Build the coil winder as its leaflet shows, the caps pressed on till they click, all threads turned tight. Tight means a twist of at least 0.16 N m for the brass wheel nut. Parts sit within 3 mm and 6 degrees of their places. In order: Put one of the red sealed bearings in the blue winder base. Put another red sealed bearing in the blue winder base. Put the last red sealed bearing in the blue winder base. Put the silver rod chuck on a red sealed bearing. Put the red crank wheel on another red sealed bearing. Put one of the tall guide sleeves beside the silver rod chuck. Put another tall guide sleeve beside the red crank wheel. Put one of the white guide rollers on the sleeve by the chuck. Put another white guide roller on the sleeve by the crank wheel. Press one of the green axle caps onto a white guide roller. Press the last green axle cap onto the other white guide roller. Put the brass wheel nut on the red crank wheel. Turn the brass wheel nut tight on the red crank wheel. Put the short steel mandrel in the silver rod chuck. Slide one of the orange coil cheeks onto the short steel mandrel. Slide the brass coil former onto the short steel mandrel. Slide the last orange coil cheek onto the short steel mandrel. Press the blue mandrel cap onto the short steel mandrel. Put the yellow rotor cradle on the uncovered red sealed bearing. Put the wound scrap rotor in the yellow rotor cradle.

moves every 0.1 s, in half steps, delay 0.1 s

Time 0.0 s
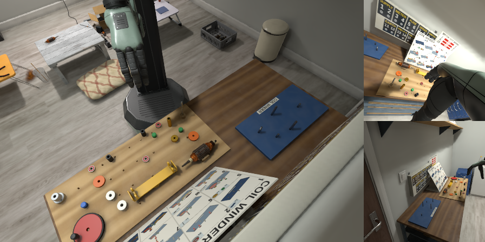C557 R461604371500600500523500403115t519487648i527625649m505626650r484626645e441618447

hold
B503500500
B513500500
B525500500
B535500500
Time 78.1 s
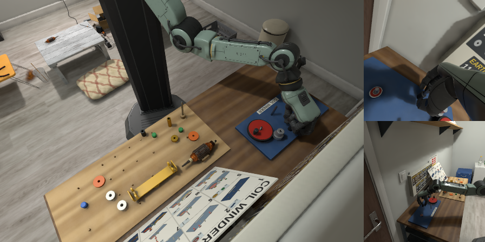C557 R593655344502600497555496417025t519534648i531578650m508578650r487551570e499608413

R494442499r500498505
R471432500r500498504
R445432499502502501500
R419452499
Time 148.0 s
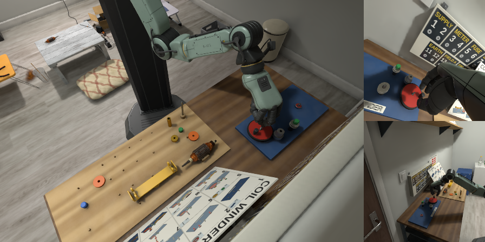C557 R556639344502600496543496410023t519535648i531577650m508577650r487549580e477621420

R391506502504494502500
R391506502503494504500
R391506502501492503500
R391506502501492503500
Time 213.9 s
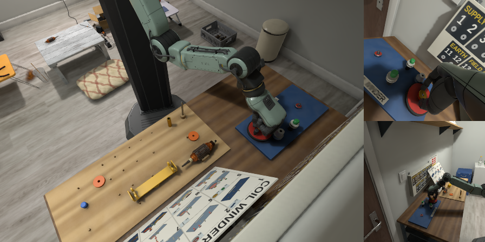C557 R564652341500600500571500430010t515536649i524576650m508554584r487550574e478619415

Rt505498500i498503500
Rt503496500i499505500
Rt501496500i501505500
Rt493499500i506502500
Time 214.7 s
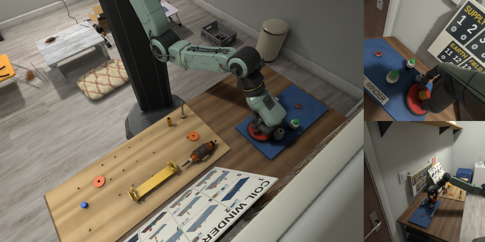C557 R564652341500600500571500430009t503536649i536576650m508554584r487550574e478619415

Rt504509499i497492498
Rt507509499i494491498
Rt508506500i496494499
Rt508505500i496495499
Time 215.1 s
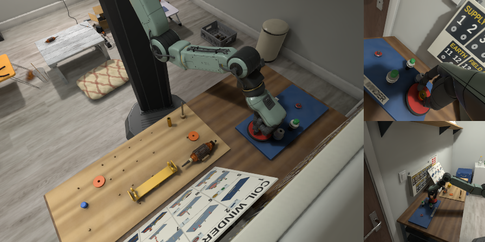C557 R564652341500600500571500430000t503543648i535569649m508554584r487550574e478619415

Rt509505499i496496498
Rt510504499i494496498
Rt512504499i494497498
Rt513504499i493496498
Rt514505499i493495498
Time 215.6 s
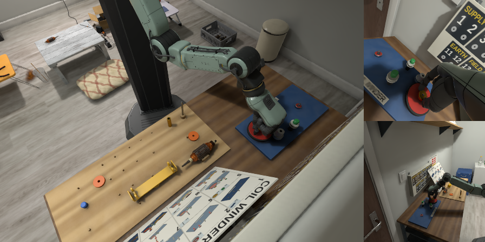C557 R564652341500600500571500430004t506540648i531573650m508554584r487550574e478619415

Rt514506498i494494497
Rt513508498i495493498
Rt509508498i498493498
Rt504503499i499498499
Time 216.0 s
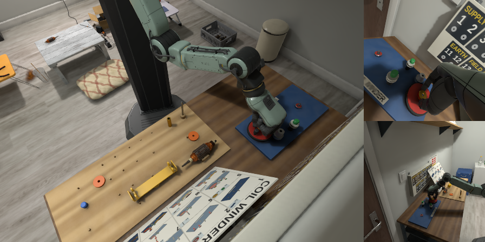C557 R564652341500600500571500430010t516535648i522576650m508554584r487550574e478619415

Rt502497500i499504500
Rt502496500i499505500
Ri500504500
R500500500
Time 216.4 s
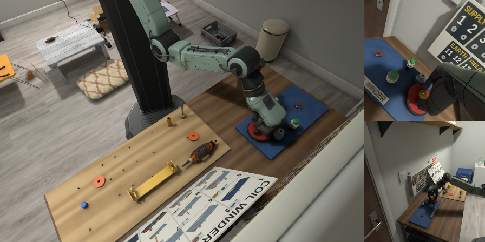C557 R564652341500600500571500430015t519533648i521580650m508554584r487550574e478619415

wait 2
Rm500500501
Rt500499500i499500500m500498505r500499504
Rr500499505
Rt500501500i499499500m499500504
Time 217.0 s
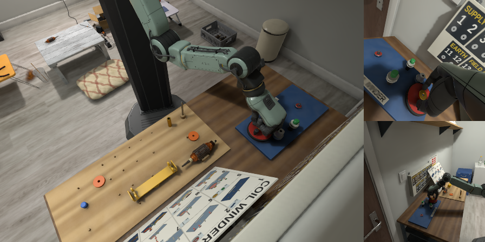C557 R564652341500600500571500430017t519531648i520582650m508552587r487549577e478619415

Rt500504500i500496500
hold
Rt500503500i500495500
Rt500498500i500495500
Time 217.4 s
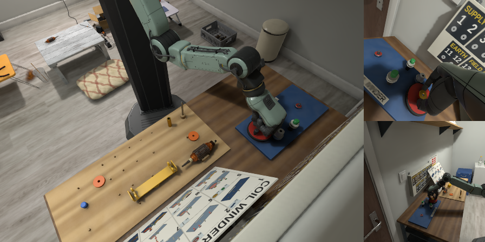C557 R564652341500600500571500430013t519534648i520579650m508553589r487549579e478619415

Ri500498500
Rt501504500i501496499m500500499
Rt501510498i501492497m500500496r500500497
Rt502513497i502488496
Rt501511497m500500496r500500496
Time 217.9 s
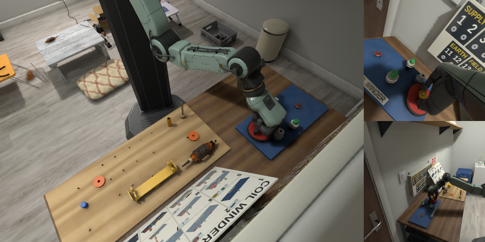C557 R564652341500600500571500430011t519534648i521577650m508553588r487549579e478619415

Rt501511497i502488497m500500496r500500497
Rr500500497
Rm500500496r500500497
Rm500500496r500501497
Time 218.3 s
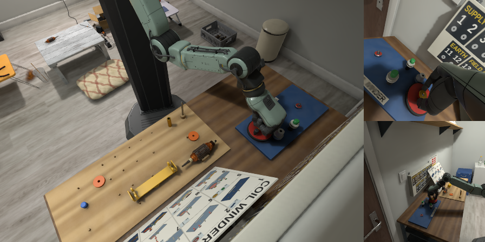C557 R564652341500600500571500430010t520535648i521576650m508553583r487549574e478619415

hold
Rm500500497r500501497
Rm500500497r500501497
hold
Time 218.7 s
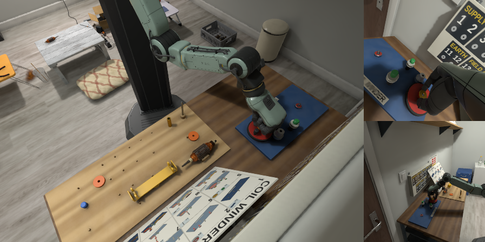C557 R564652341500600500571500430010t519535648i521576650m508553579r487550571e478619415

Rm500501498r500501498
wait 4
Rt501507498i501494498m500500501r500500501
Rt500496500i500504500m500500503r500499502
Rt498496500i502504500r500499503
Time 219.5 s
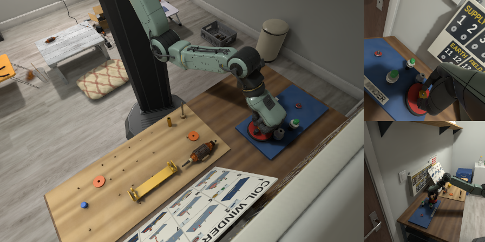C557 R564652341500600500571500430011t519535648i521577650m508554576r487551568e478619415

Rt492498500i508502500m500500503r500499503
Rt486503500i513497500m500500503r500500503
Rt484508500i514493500
Rt490509500i510492500m500500502r500500502
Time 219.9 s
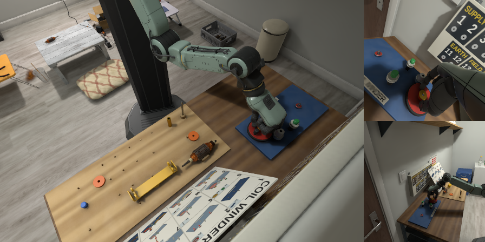C557 R564652341500600500571500430013t508534648i532578650m508554580r487550572e478619415

Rt499510500i502491499
Rt507512499i495488497m500500501
Rt511513498i492487496m500500501r500500501
Rt512508500i494492498
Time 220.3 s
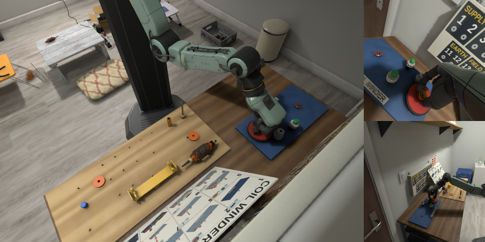C557 R564652341500600500571500430000t503542648i536568649m508554582r487550573e478619415

Rt512508499m500500501
Rt512508499i495492497
Rt512509498i495492496
Rt512510497i494492496
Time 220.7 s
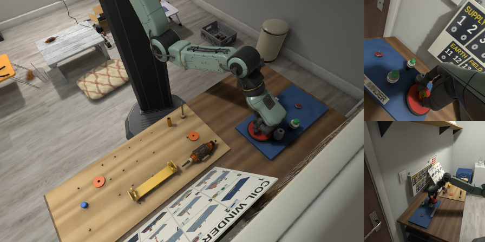C557 R564652341500600500571500430002t506540649i534569650m508554583r487550574e478619415

R499500497500500500500t513510497i494492496
Rt513511497m500500501r500500501
Rt514512497i496492496
Ri496491496
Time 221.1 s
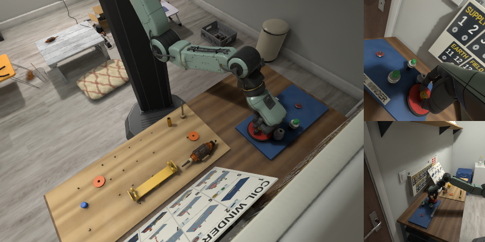C557 R564652341500600500572500430006t508537648i529572650m508554583r487550574e478619415

Rt508512497i497491497
Rt505504499i499497499
Rt503496500i501504500
Rt503495500i501505500
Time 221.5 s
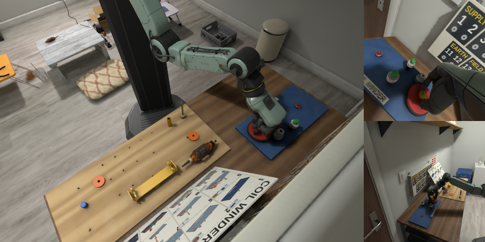C557 R564652341500600500572500430009t510536648i527575650m508554584r487550575e478619415

Rt504496500i499505500
Rt504497500i496503500
Rt505498500i495502500
Rt501500500i499500500
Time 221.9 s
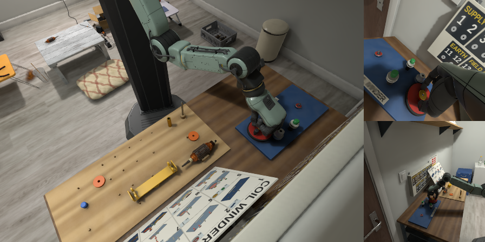C557 R564652341500600500571500430017t516531648i524581650m508554584r487550575e478619415

Ri499500500m500499502r500500501
Rt502500501i497500501m500499505r500499504
Ri497501500m500499505r500498505
Rt503496501i498504500m500500502
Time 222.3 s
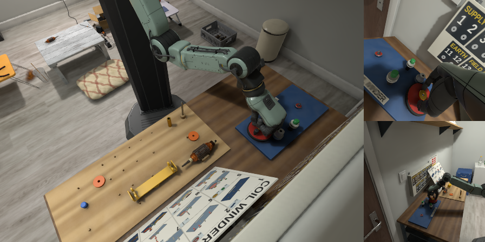C557 R564652341500600500571500430017t518531648i521581650m508553587r487549578e478619415

Rm500500501
R500496500i499503500m500500501
R500490500
R500486500
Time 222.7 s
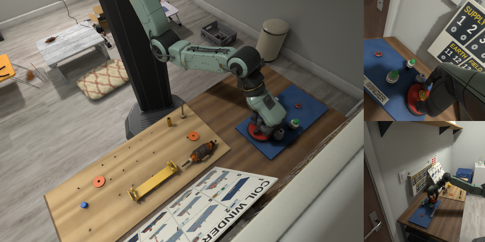C557 R564651341500600500571500430022t520527649i520585650m508553589r487548580e478619415

R498480499
R498478499
R500486500
hold
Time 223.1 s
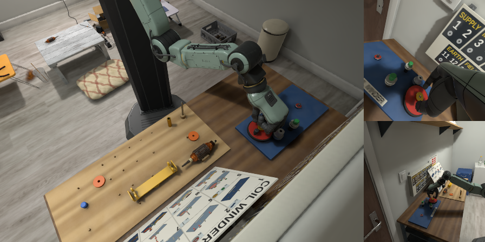C557 R564647341500600500571500430022t520527649i520585650m508553590r487548580e479618414

hold
R487480505t500504500i500498500
R470460508501500498500t500507500i500494500
R442458515503502495500t500507499i501491500
